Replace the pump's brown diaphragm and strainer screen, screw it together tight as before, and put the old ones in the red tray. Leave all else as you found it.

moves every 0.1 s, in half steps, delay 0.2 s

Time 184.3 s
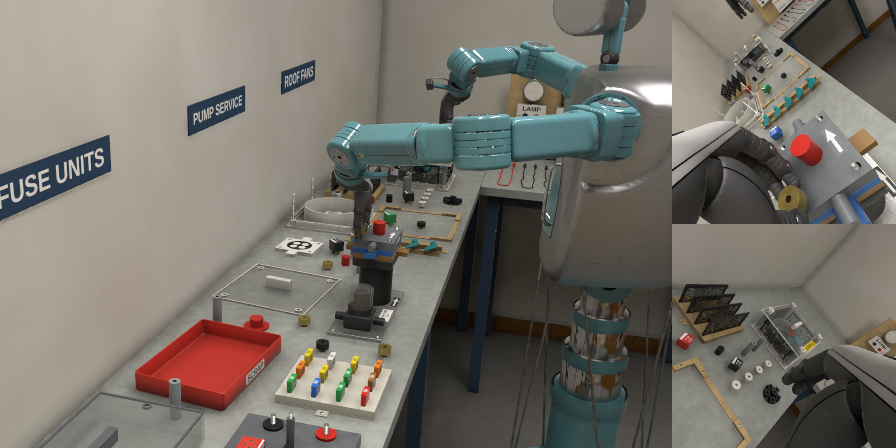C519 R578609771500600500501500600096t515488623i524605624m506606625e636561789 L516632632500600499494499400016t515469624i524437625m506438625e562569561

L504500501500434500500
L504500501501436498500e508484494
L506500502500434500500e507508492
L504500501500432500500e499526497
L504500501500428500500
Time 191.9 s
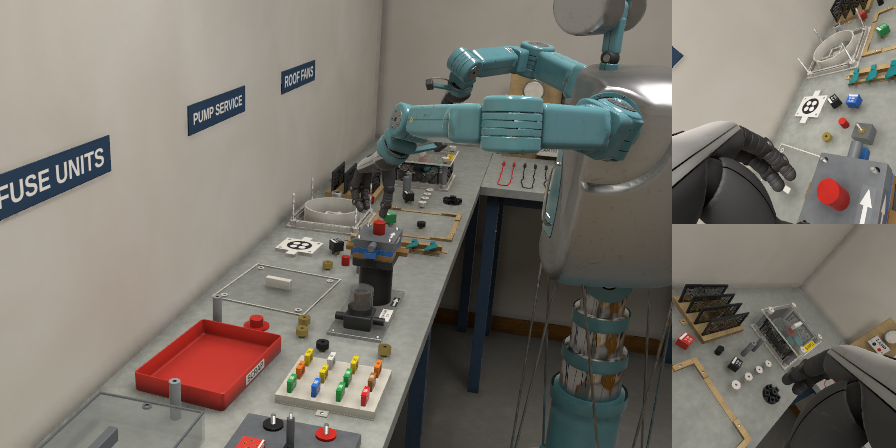C519 R578609771500600500501500600096t515488623i524605624m506606625e636561789 L524621636499600499564500423041t515481624i524425625m506425626e569560552

hold
hold
L502514501
L504528501
L504536501
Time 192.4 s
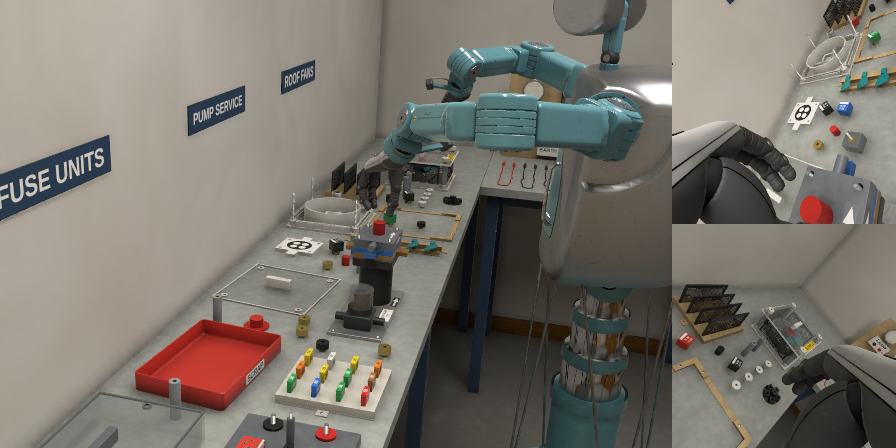C519 R578609771500600500501500600096t515488623i524605624m506606625e636561789 L527622639500600500563500423041t515481624i524425625m506425626e568560554

L502536501t500497500i500503500m500503500
L500534500t500491500i500508500m500509500
L500528500t500488500i500512500m500512500
Lt500489500i500512500m500513500
L500504500t500491500i500505500m500506500
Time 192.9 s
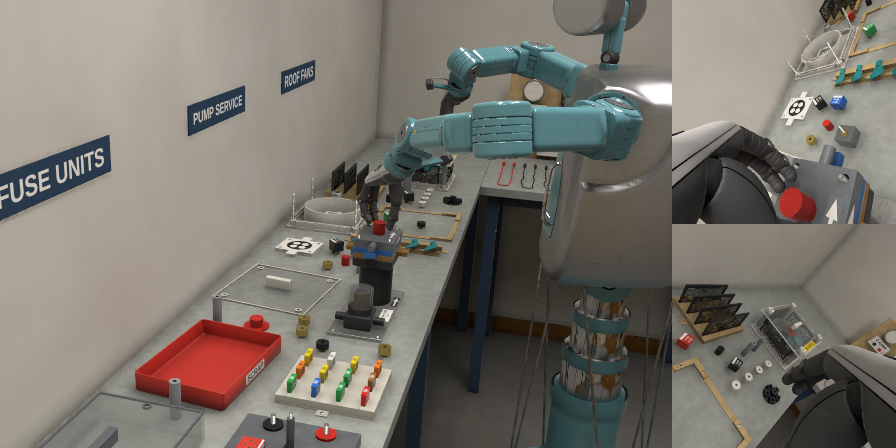C519 R578609771500600500501500600096t515488623i524605624m506606625e636561789 L527631640500600500563500423035t515478624i524428625m506428626e567564555

Lt500501500i500501500m500502499
Lt500495498i499502499m500504498
Lt501489496i499506498m499507496
Lt502484495i499507498m499509496
hold
Lt501488496m500508497
L500500500t501490498i499505499m500507498
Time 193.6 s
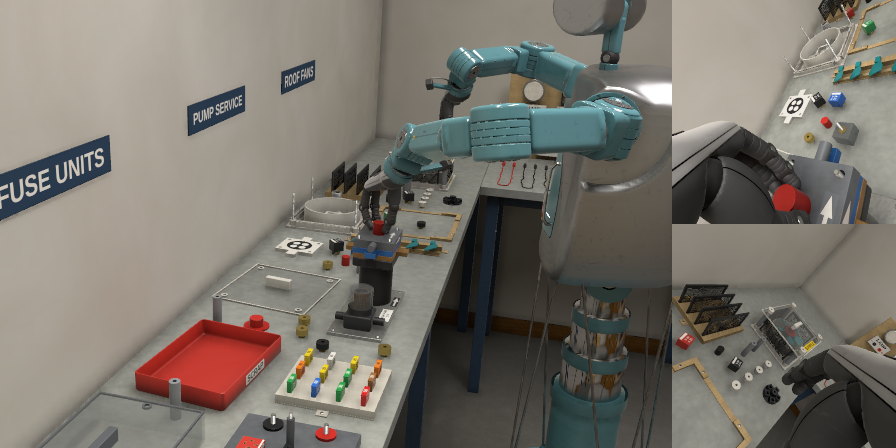C519 R578609771500600500501500600096t515488623i524605624m506606625e636561789 L527633640500600500563500423018t515470624i524438625m506436626e566564555

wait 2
L500482500
L500462500
L500448500502502501500t501489496e509474492
L503442503t501489497
L512438521500500500500
L522440546t501487496m500508497
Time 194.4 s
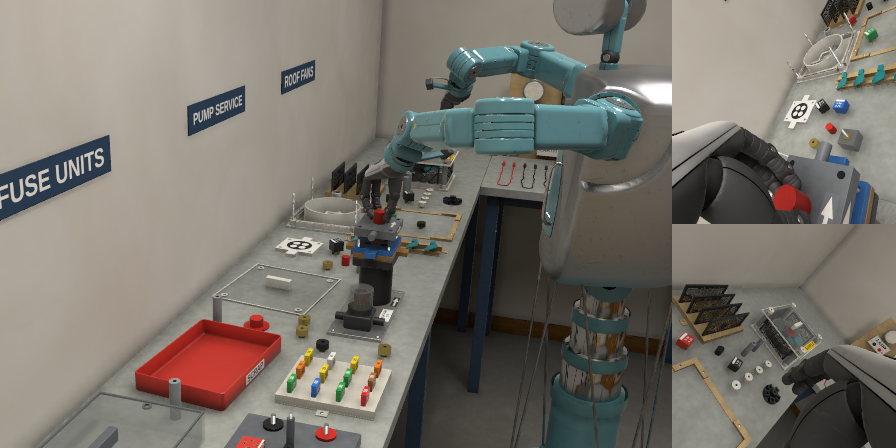C519 R578609771500600500501500600096t515488623i524605624m506606625e636561789 L527625640500600500563500422018t515470624i524438625m506436626e567562554

L540454579t501485496i499506498
L557474606m500509497e456464584
L562510614
L558548609
L549584591
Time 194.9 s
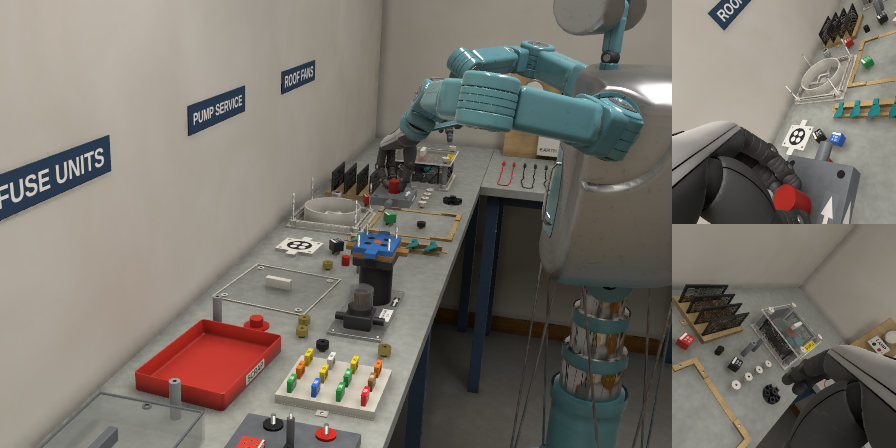C519 R578609771500600500501500600096t515488623i524605624m506606625e636561789 L537614658500600500563500422018t515470624i524438625m506436626e562554565

L539610572e464564591
L527628550e475580572
L518634534e486592552
L511628518e496596537
L506616508e502586524
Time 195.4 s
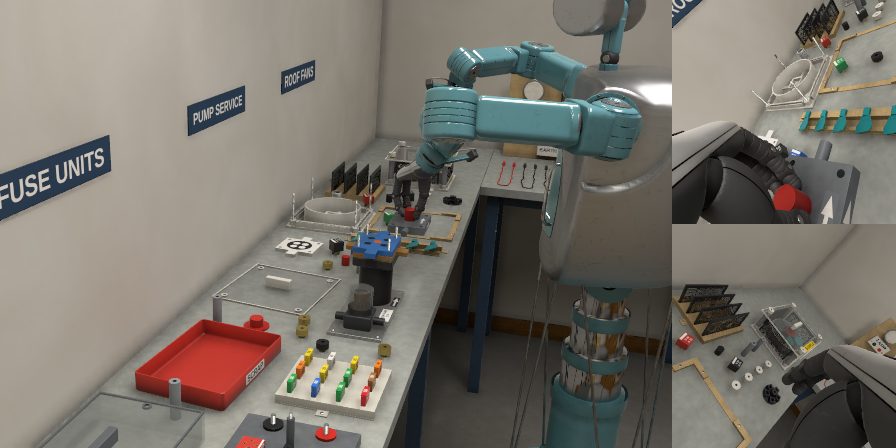C519 R578609771500600500501500600096t515488623i524605624m506606625e636561789 L548640678500600500563500422018t515470624i524438625m507436626e551564589

L501592503e506566515
L500566500e506546508
L501544498e506532508
L501532498t500489496i499505498m500507497
L498516499t500496499i500502499m500502499
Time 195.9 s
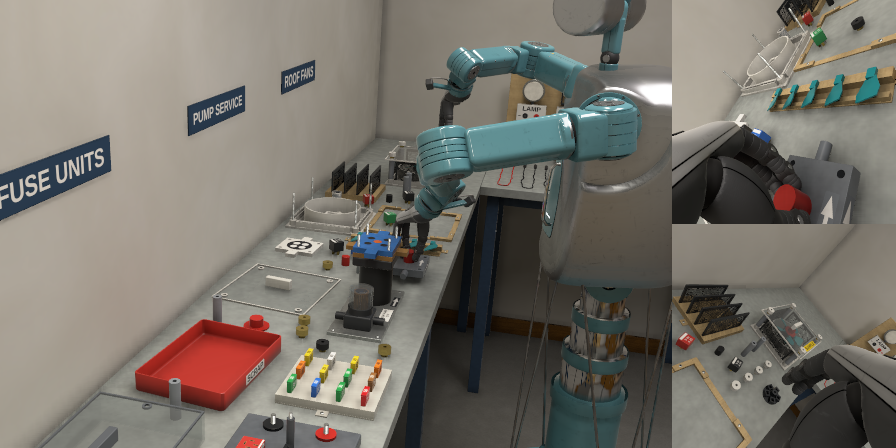C519 R578609771500600500501500600096t515488623i524605624m506606625e636561789 L549665680500600500563500422018t515470624i524438625m507436626e551584596

Lt500501500i500499500m500499500
Lt500501500i500498500m500498500
Lt500501500i500498500m500498500
Lt500502500i500497500m500498500
Lt500505500i500494500m500494500
Lt500506500i500493500
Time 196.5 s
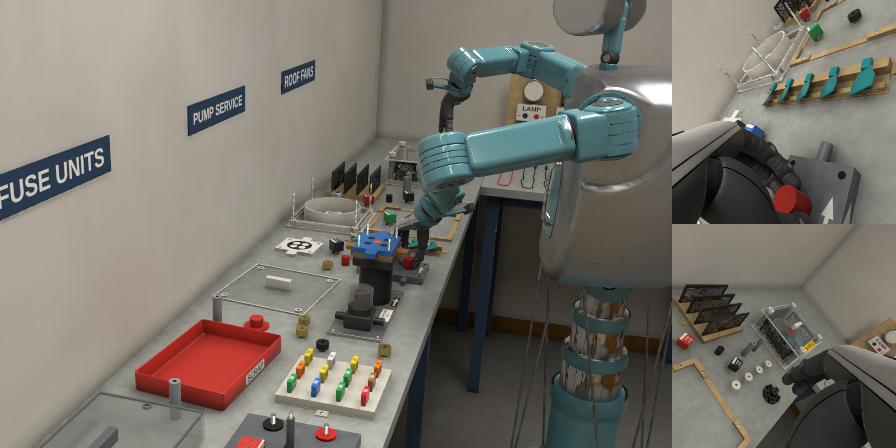C519 R578609771500600500501500600096t515488623i524605624m506606625e636561789 L549667680500600500563500422023t515473624i525436625m507434626e552587596

Lt500504500i499495500m500496499
Lt500501500
hold
hold
L500482500
L501464498t500503500i500497500m500498500
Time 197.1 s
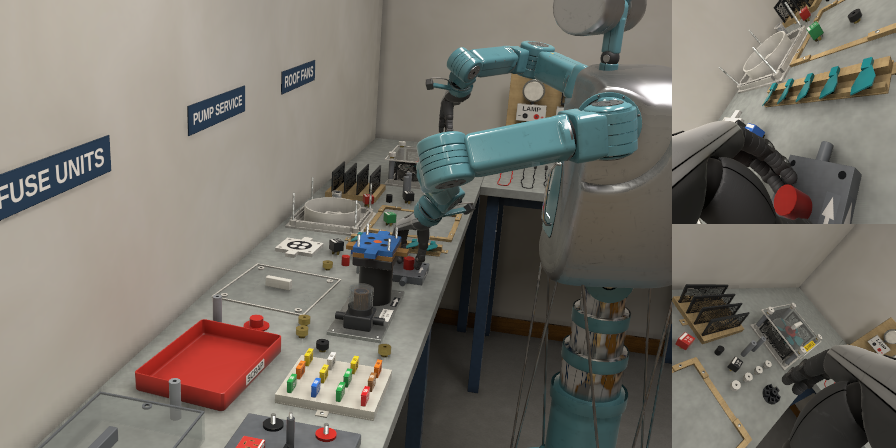C519 R578609771500600500501500600096t515488623i524605624m506606625e636561789 L549667680500600500563500422034t515478624i524429625m507428625e552587596

L499448497500498500500t500508500i500491500m500492500
L498436495t500514500i500487500m500487500e494452487
L491418482500492500500t500517500i500484500m500484500e495438477
L482404466500484500500t500518500i500483500m500483500e500432462
L471404448500478500500t500518500i500483500m500482500e508436446
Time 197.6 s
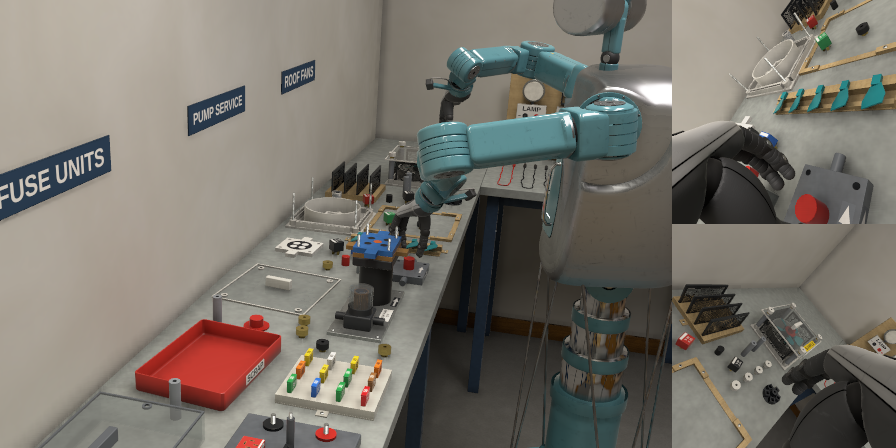C519 R578609771500600500501500600096t515488623i524605624m506606625e636561789 L549657680500600500564500423049t515485625i524420625m507421625e551580594

L463412435500472500500t500516498i500485499m500484500e514442433
L458426424500468500500e520454429
L455438417500464500500e525464433
L452450412500462500500
L452460412500460500500
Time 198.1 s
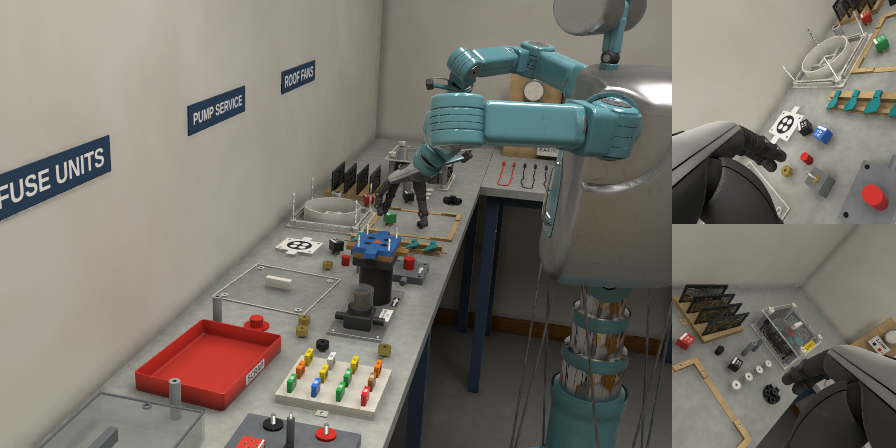C519 R578609771500600500501500600096t515488623i524605624m506606625e636561789 L541634665499600501579501438096t515511623i524395624m507395625e554564579

L454476419500464500500
L461492429497468501500
L471508450497478501500e514500473
L483516471500486500500
L492512487
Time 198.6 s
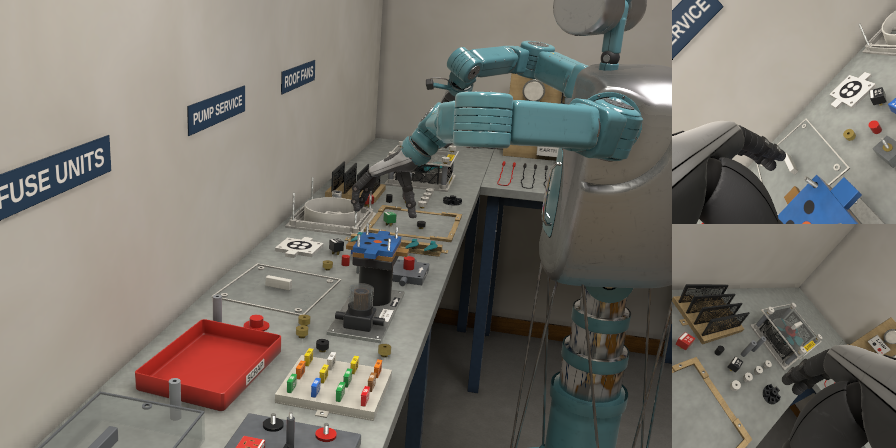C519 R578609771500600500501500600096t515488623i524605624m506606625e636561789 L529625644499600501594501467096t515512623i524394624m507394625e561561563

hold
hold
hold
hold
hold
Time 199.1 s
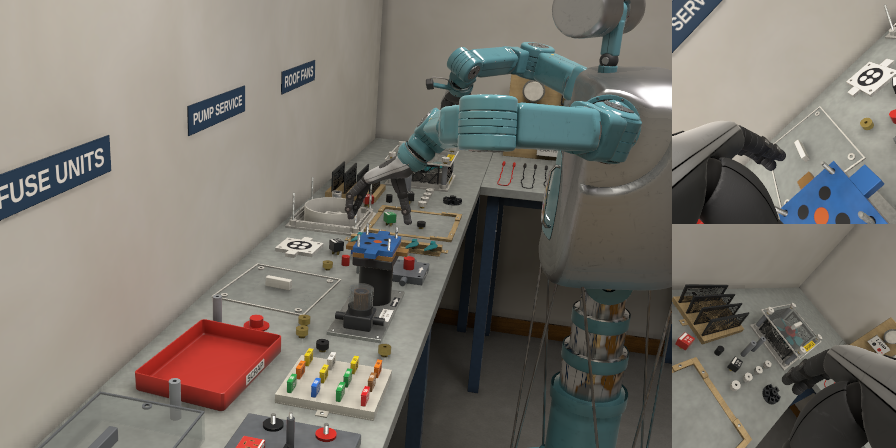C519 R578609771500600500501500600096t515488623i524605624m506606625e636562789 L527627640499600501596501473096t515512623i524394624m507394625e562562562

hold
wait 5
L500520500
L500538500
L500548500498498499500
L500546500t500492502i500503501m500502500
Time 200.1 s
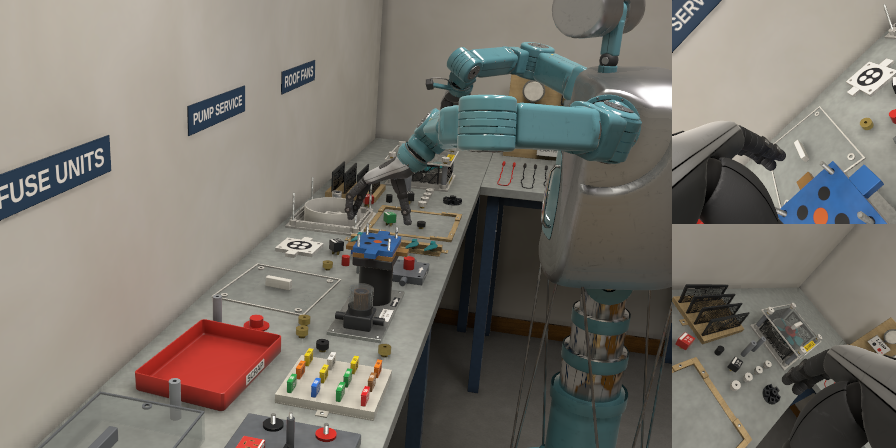C519 R578609771500600500501500600096t515488623i524605624m506606625e636562789 L527629640499600501596502473096t515512623i524394624m507394625e562563562

L500544500t500486502i500508501m500508500
L500536500t500486501i500511501m500512500
L500522500t500495500i500511500m500512500
Lt500502500i500501500m500505500
Lt500494501m499500500
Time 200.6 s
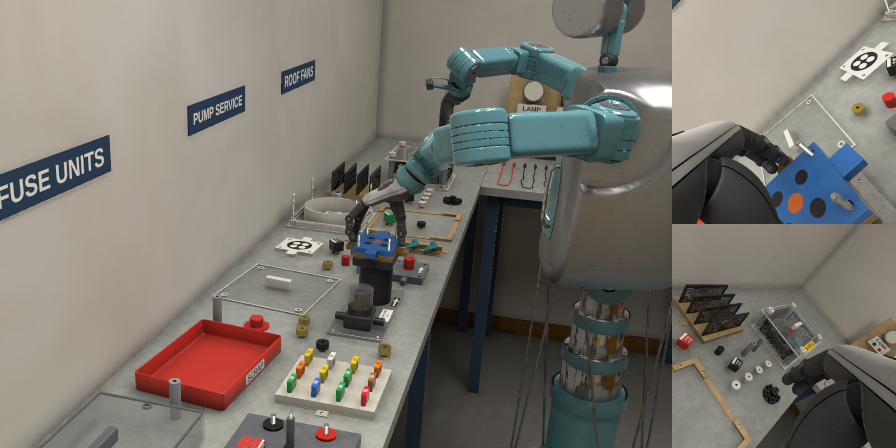C519 R578609771500600500501500600096t515488623i524605624m506606625e636562789 L527640640499600500597501474083t515500625i524403626m507402625e560569564

L500502500t501483501i500502501m500502500
Lt501475500i500509501m500507500
Li499511501m500511500
Li499511501
Lt501478499
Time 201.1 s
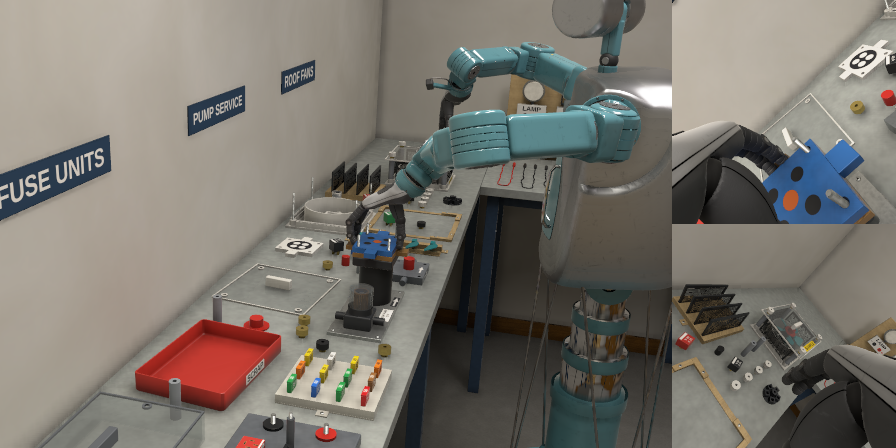C519 R578609771500600500501500600096t515488623i524605624m506606625e636562789 L527641640499600500597501474079t515498625i524404626m507404625e560569564

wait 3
R500490500 L500482500e502488501
R500480500e503480497 L500464500e504476493
R500476500e502476494 L500450500e506470496
R500478500e501480496 L498446499
L498442499
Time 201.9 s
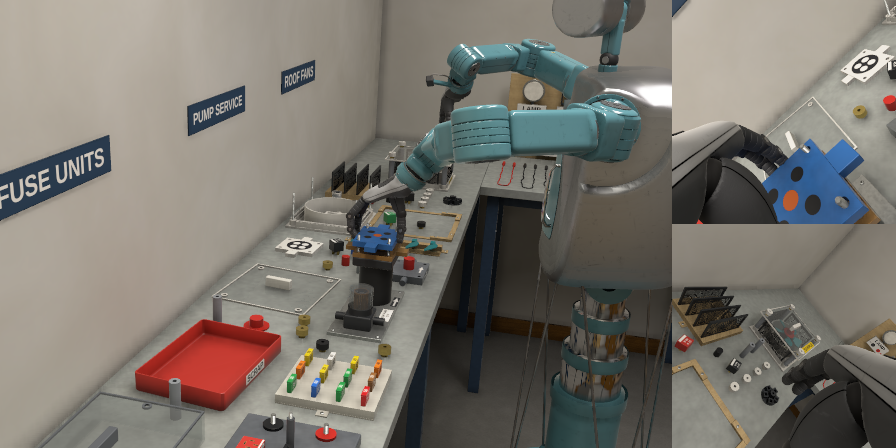C519 R578607771500600500501500600096t515488623i524605624m506606625e636560789 L527637640499600500597501474078t515498624i524405626m507404625e560567564

R500496500 L497436497
L489424483
L476412464
L460410438
L448414419500502500500e549484445
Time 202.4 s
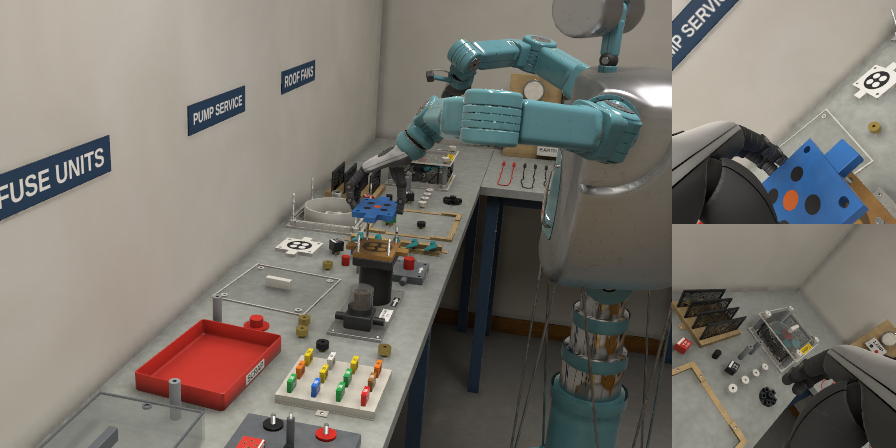C519 R578605771500600500501500600096t515488623i524605624m506606625e637557788 L525619637499600500597501474078t515498624i524405626m507404625e563560560

L439424405e546492452
L436436402e539500460
L439450405e529504472
L444460415498502499500e519504481
L459472435e512500489
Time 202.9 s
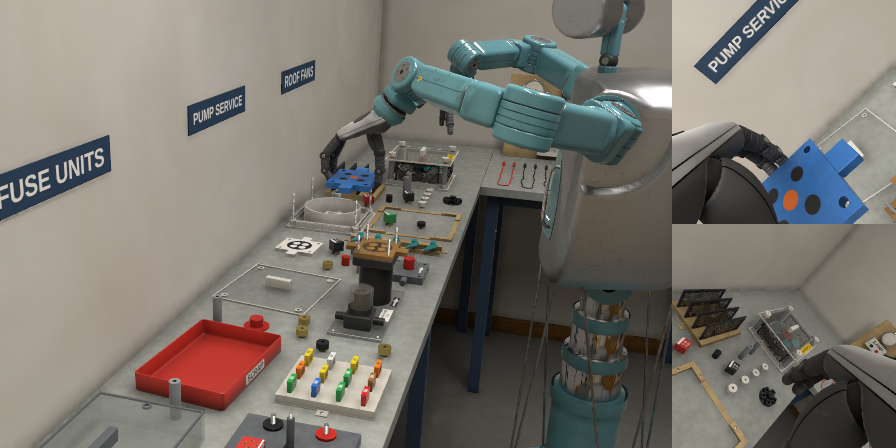C519 R578604771500600500501500600096t515488623i524605624m506606625e637557788 L510599615499600501596501473078t515498624i524405626m507404625e575557548

R500500500 L473484457
L486492478
hold
hold
hold
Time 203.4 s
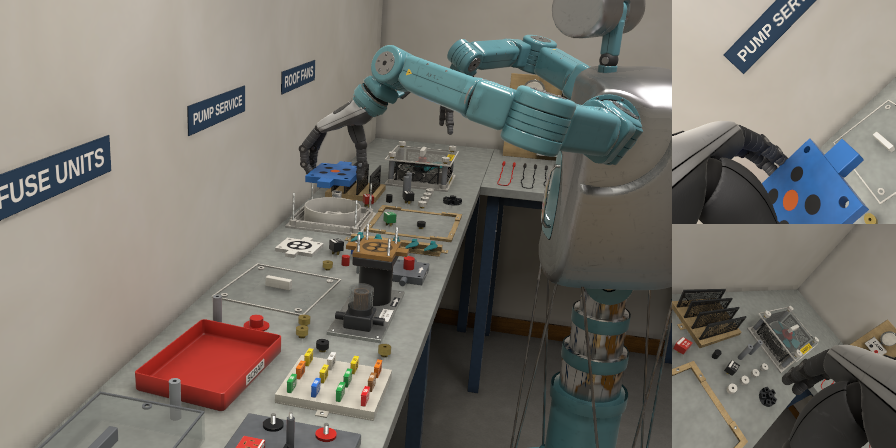C519 R578604771500600500501500600096t515488623i524605624m506606625e637557788 L503594602500600500596500472078t515498624i524405626m507404625e578557545

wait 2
B500505501
B501512504
B503521506
B504529509
B504537511
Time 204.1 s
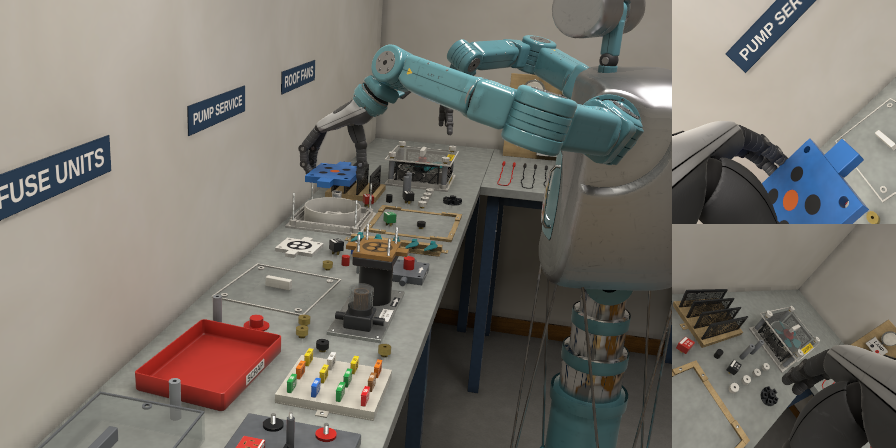C519 R577605769500600500500500600096t515488623i524605624m506606625e635557786 L502594600499600499596500473078t515498624i524405626m507404625e577557542

L499500497 B504545513
B505551515
B506556517
B506560518
B507564519
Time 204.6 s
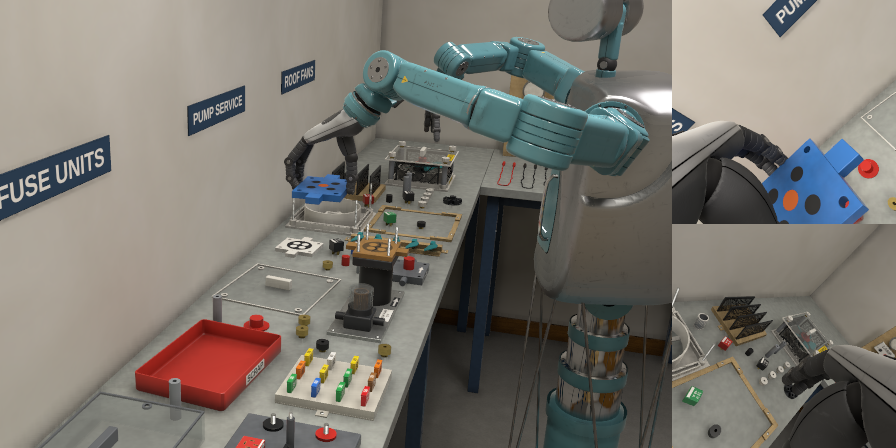C519 R564604745500600500496500600096t515488623i524605624m506606625e621557765 L497594572499600500597500477078t515498624i524405626m507404625e575557519

B507567520
B507568521
B506568521
B506568521
B507566520
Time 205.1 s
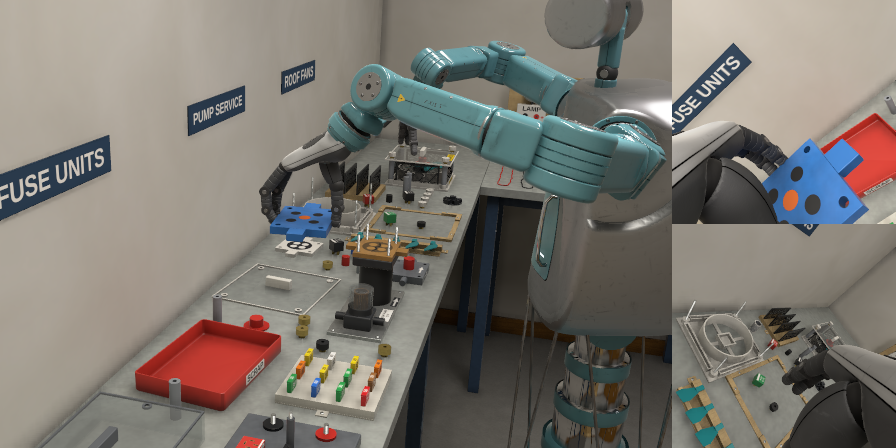C519 R545604704500600500488500599096t515488623i524605624m506606625e601557728 L491594527500600500599500485078t515498624i524405626m507404625e572557479

B507563519
B506559518
B505554516
B505549514
B505542513
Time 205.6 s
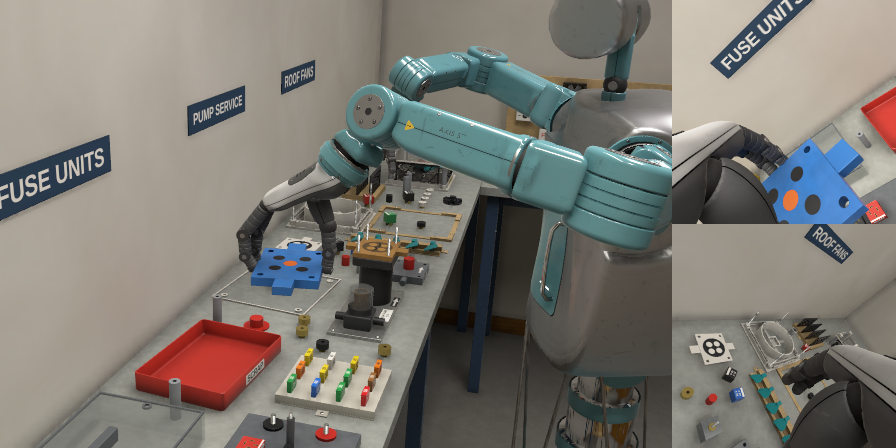C519 R529604661500600500481500598096t515488623i524605624m506606625e583557690 L488594480500600500600500492078t515498624i524405626m507404625e574557439

B504535511
B503527508
B502518505
B501510503
hold
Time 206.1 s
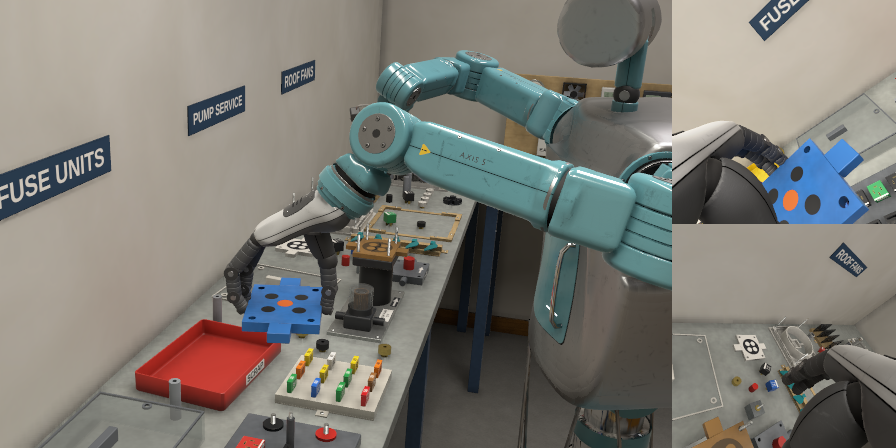C519 R521604634500600500476500597096t515488623i524605624m506606625e573557666 L488594452500600500600500497078t515498624i524405626m507404625e576557415

hold
hold
hold
hold
hold
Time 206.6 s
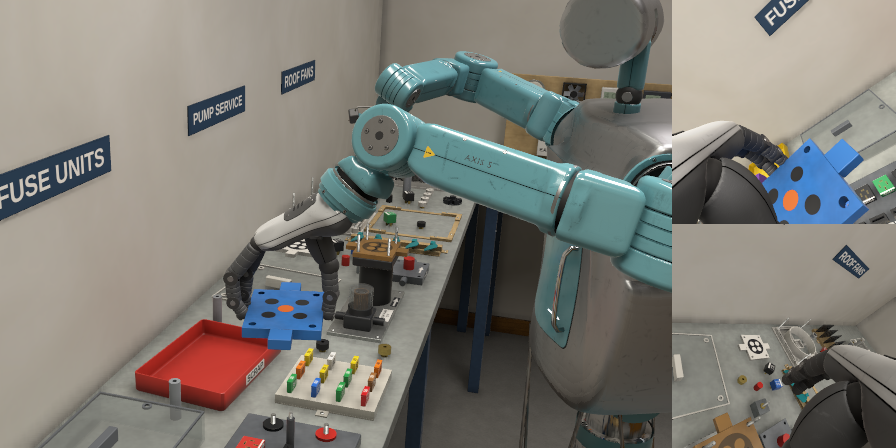C519 R520604632500600500476500597096t515488623i524605624m506606625e572557663 L489594450500600500600500497078t515498624i524405626m507404625e576557413

hold
L500500500
R500510500e498508499 L500510500e494524498
R498526499e496524501 L498526499e486558497
R498542499e493540502 L498544499e482584496
R497552501e492548504 L496554499501500498500e482594496
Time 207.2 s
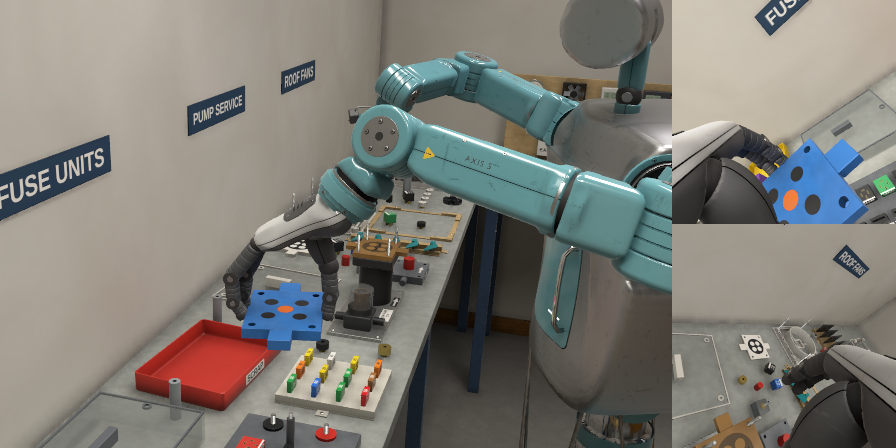C519 R520605632500600500476500597096t515488623i524605624m506606625e572558663 L489594449499600500600501497078t515498624i524405626m507404625e575559412

R499556502e492548504 L498558499e484592497
R500558500e492548504 L502556501e488586498
R500544500e492538504 L502542501e490566499
R500532500e495530502 L500530500e492552499
R502528501e497526503 L500524500e490550499
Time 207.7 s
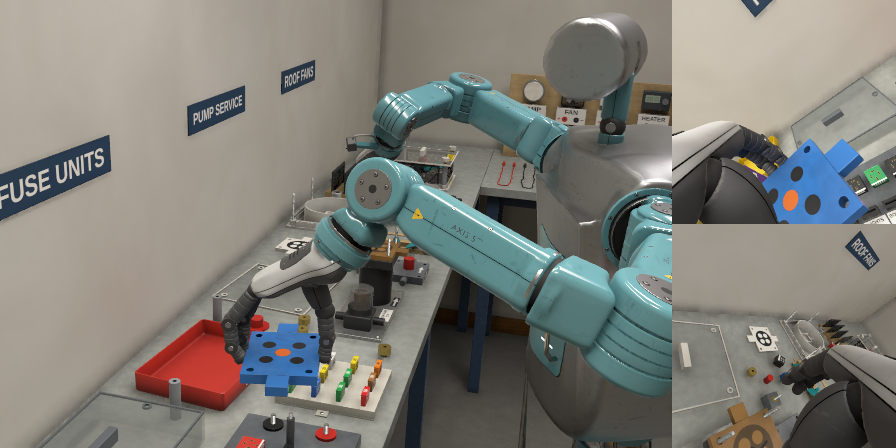C519 R520619632500600500476500597096t515488623i524605624m506606625e570570664 L488609449501600500600499497078t515498624i524405626m507404625e571582411

R503524499e497530503 L502520501499500502500e485558501
R503510499 L502508501e489546501
L502498501e496520501
hold
hold
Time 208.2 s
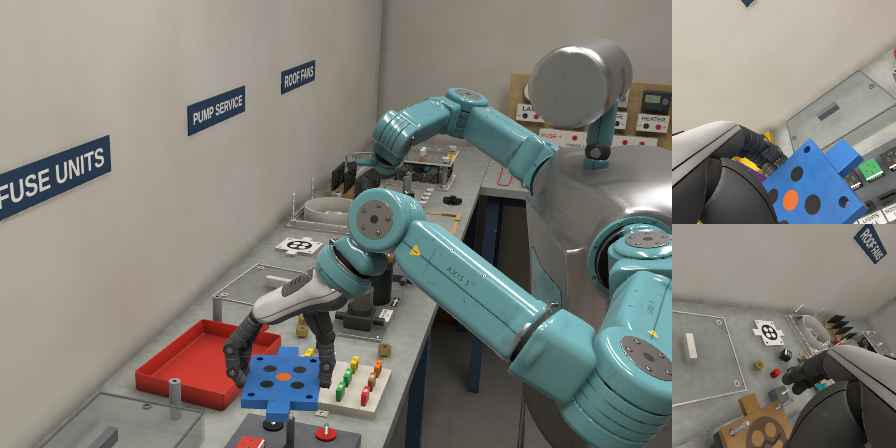C519 R520626632500600500476500597096t515488623i524605624m506606625e569577665 L488615449500600500600500497078t515498624i524405626m507404625e569596411

hold
R500502500500498500500
R502496501500488500500e514492507
R503494503500474500500
R504494506500454500500e547502523
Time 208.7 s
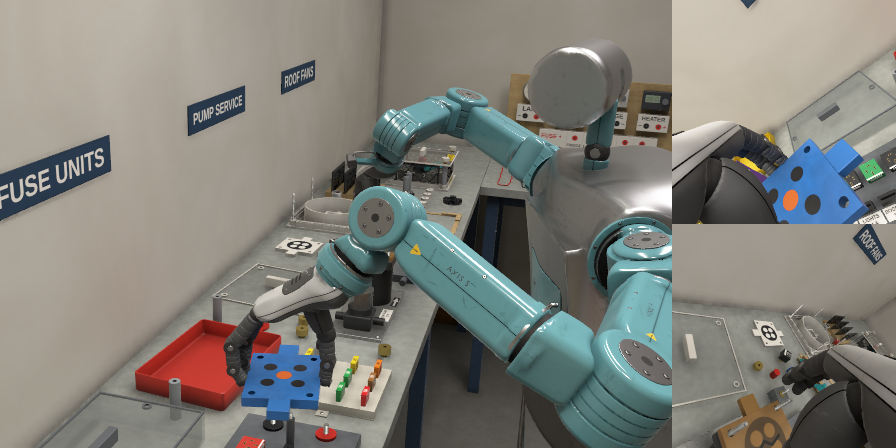C519 R520625632500600500475500597096t515488623i524605624m506606625e570577665 L489615449500600500600500497078t515498624i524405626m507404625e569596411

R504498506500436500500
R506500508500424500500
R508502509500416500500
R509502510499412502500
R509502510499412502500
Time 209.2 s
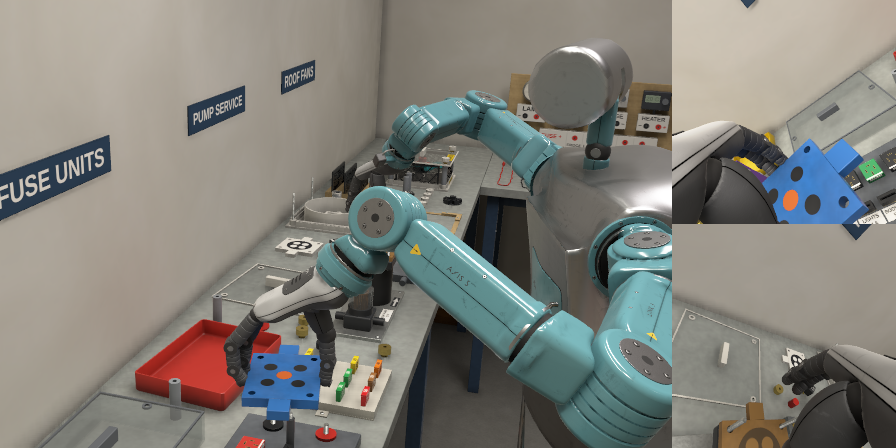C519 R521624633500600500435500576096t515488623i524605624m506606625e583580671 L489615449500600500600500497078t515498624i524405626m507404625e569596411

R508504509499412502500
R508506509500412500500
R508506509500412500500
R507506511499412502500
R507508511499412502500
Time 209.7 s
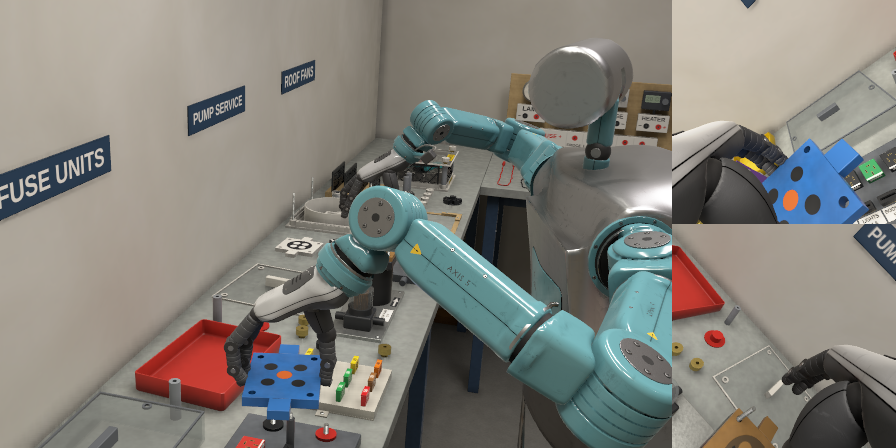C519 R523625635500600500400500507096t515488623i524605624m506606625e605595676 L489615449499600500600500497078t515498624i524405626m507404625e569596411

R507510511499412502500
R508510509500412500500
R508512509502412501500
R508514507501420503500
R506514506499430502500
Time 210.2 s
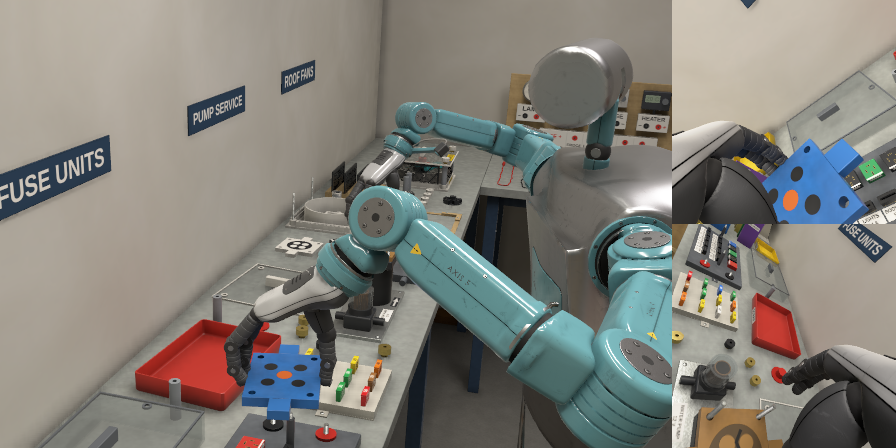C519 R525627638500600499425499434096t515488623i524605624m506606625e608596675 L489615449499600500600501497078t515498624i524405626m507404625e569596411

R504516506500448500500
R503516503500466500500
R502512501500482500500
hold
hold
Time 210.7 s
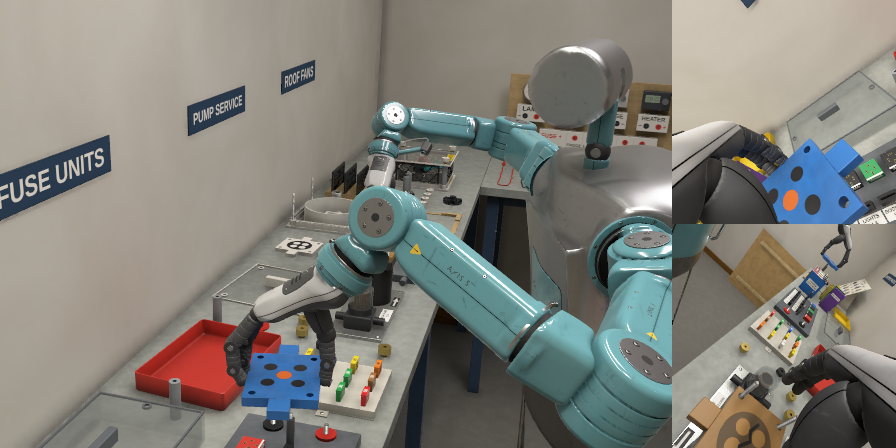C519 R527631639500600498471498404096t515488623i524605624m506606625e600592675 L489615449500600500600500497078t515498624i524405626m507404625e569596411

hold
Rt500499500i500502500
Rt500493497i499509496m500505498
Rt499486492i498516490m499513492
Rt500481487i498520485m498519487
Rt502483487i498518486m498518486
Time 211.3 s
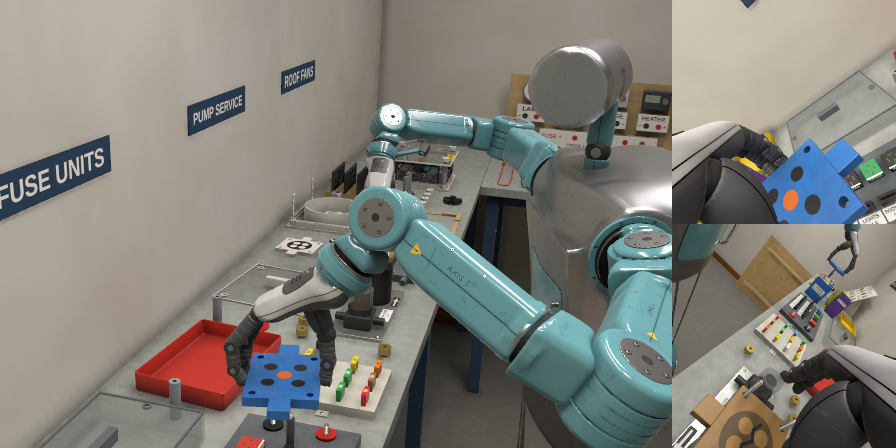C519 R527632639500600498474498403096t515483621i523610623m506609624e599592675 L489615449500600500600500497078t515498624i524405626m507404625e569596411

Rt501489491i499510491m499512490
Rt499495495
hold
Rt500500499
Rt500505505i500493506m500494505
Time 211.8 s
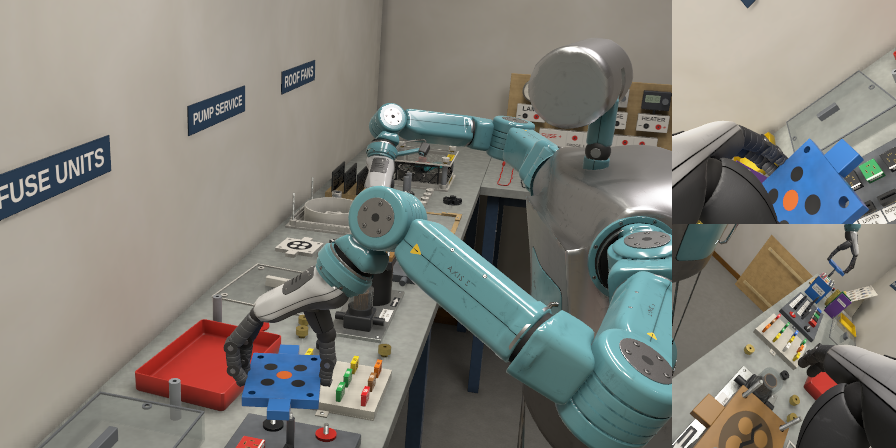C519 R527632639500600498474498403096t515464607i521630607m504630608e599592675 L489615449500600500600500497078t515498624i524405626m507404625e569596411

R500498500t500511509i500487510m500489510
Rt500511509i500487510m500488510
Rt500509506i500489507m500488508
Rt500506504i500495504m500494504
Rt500504502i500497502m500496502
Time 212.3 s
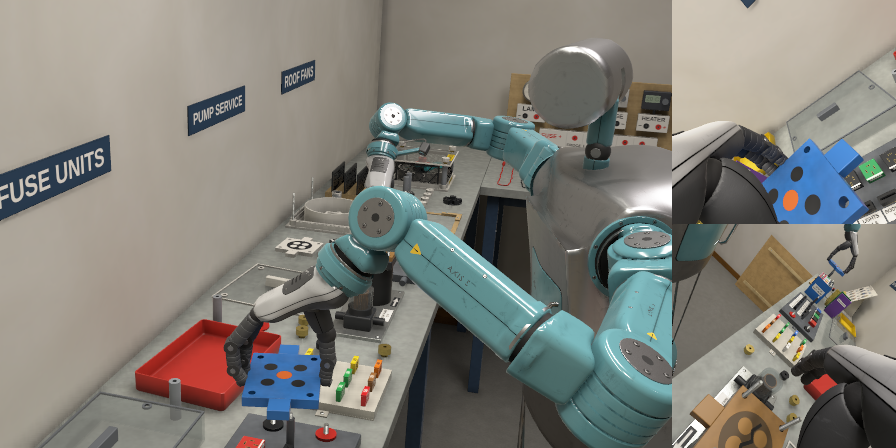C519 R527631639500600498474498403096t515474615i521617617m504619618e599592675 L489615449500600500600500497078t515498624i524405626m507404625e569596411

Rt500502502i499500500m500499500
Rt500498498i500495502m500497501
R500510500t500496497i500499500m500500501
R500530500t500502500
R501544503t500506503i500498501m500499500
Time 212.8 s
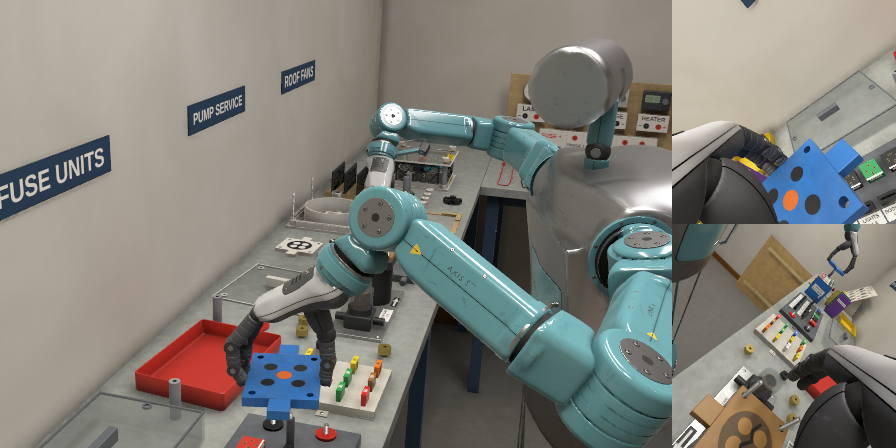C519 R527631639500600498474498403096t515478618i521612621m504613621e599592675 L489615449500600500600500497078t515498624i524405626m507404625e569596411

R501548503502500501500t500500501i500501500m499500500
R500544500t500503502i500496503m500494503
R500540500t500508505i500491505m500489504
R500530500t500513505i500488504m500488503
Rt500512504i500488502m500489501
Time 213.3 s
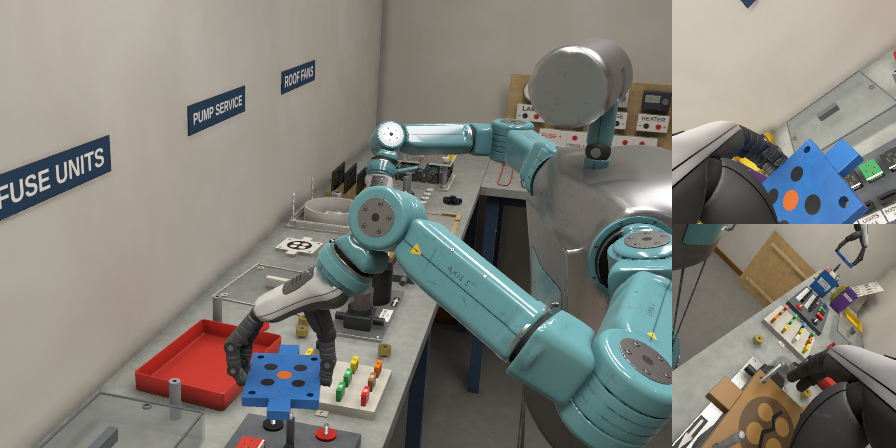C519 R527642640500600499474499403096t515481619i521610622m504610623e599593675 L489615449500600500600500497078t515498624i524405626m507404625e569596411

Rt500510502i500502499m500495500
Rt500504501i500495502m500498501
Rt501511503i500489503m500496501
Rt501519504i500481504m500491501
Ri500483503
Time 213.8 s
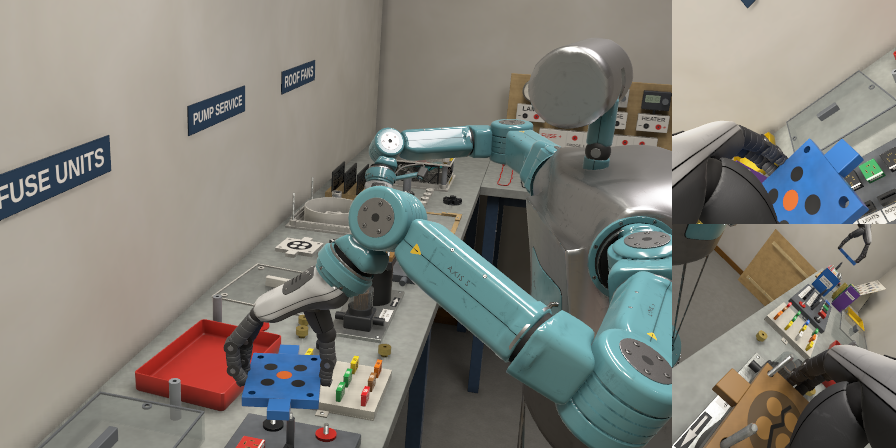C519 R527645640500600499474499403096t515490623i521603625m504602625e599593675 L489615449500600500600500497078t515498624i524405626m507404625e569596411

Rt501524505i500481502m500489500
Rm500490500
hold
R501504503
R501500503
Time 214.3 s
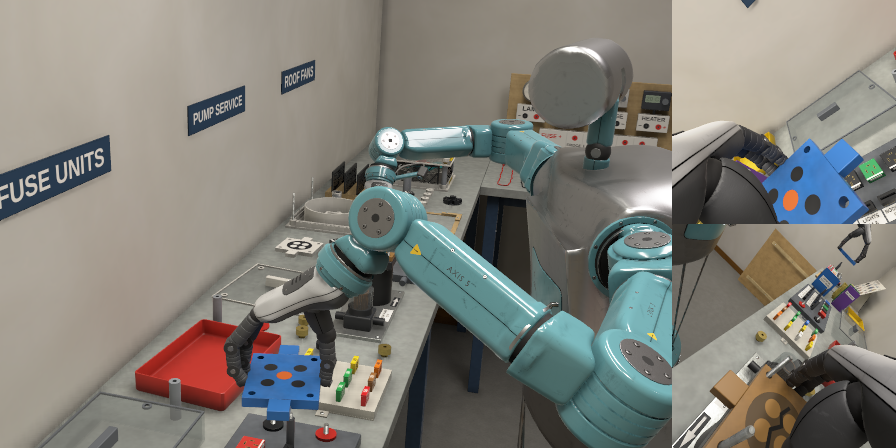C519 R526645639500600499474499403096t515488623i521600625m504600625e599593675 L489615449500600500600500497078t515498624i524405626m507404625e569596411

R501484503
R501466503498500499500
R502450501
R499442502
R499440502
R497442497500502500500
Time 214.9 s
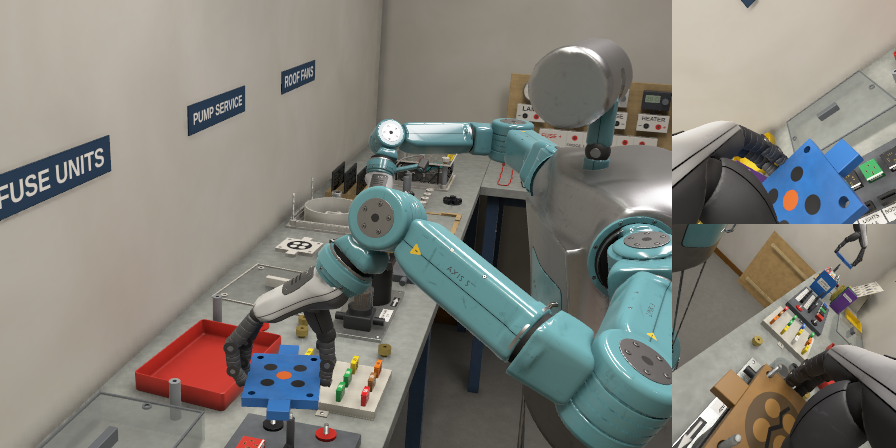C519 R527639639500600499474499403096t515489623i521600625m504600625e599593675 L489615449500600500600500497078t515498624i524405626m507404625e569596411

R479456476500510500500
R454470450500518500500
R430488425500528500500
R419500411500534500500e429470486
R414506405500536500500e420466479
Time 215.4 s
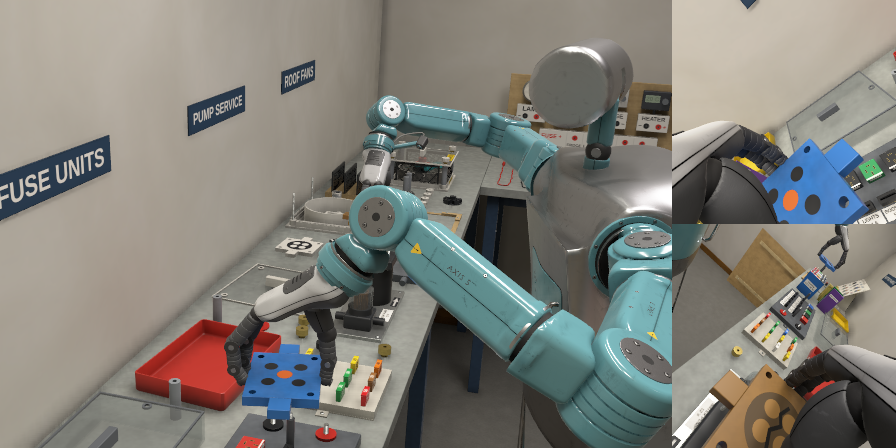C519 R522627634500600499468499405096t515489623i521599625m504600625e595590675 L489615449499600500600501497078t515498624i524405626m507404625e569596411

R412510404499536502500e417466471
R412514404499538502500e411468463
R412516404499538502500e409468450
R412518404499538502500e406466440
R410520404499538502500e403468426
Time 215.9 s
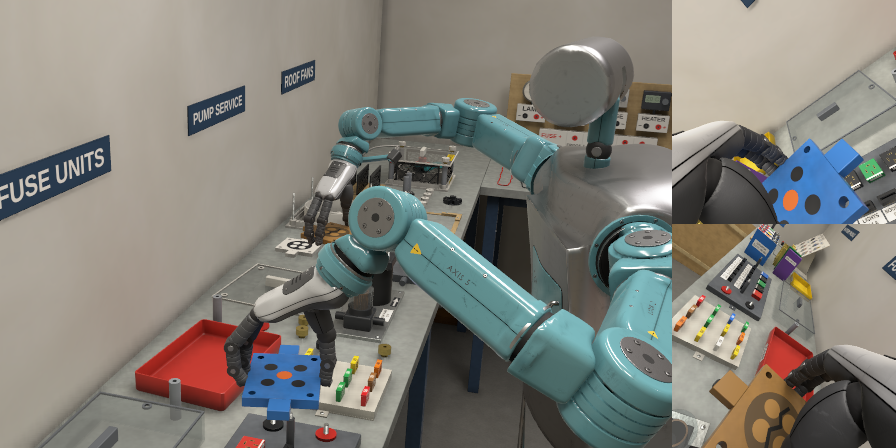C519 R500628610500600500439500420096t515489623i521599625m504600625e574581668 L489615449500600500600500497078t515498624i524405626m507404625e569595411

R410522404501536503500e406470417
R412526406501536503500
R412528406499538502500
R413532407499538502500
R413536407501536503500t500524504i499483501
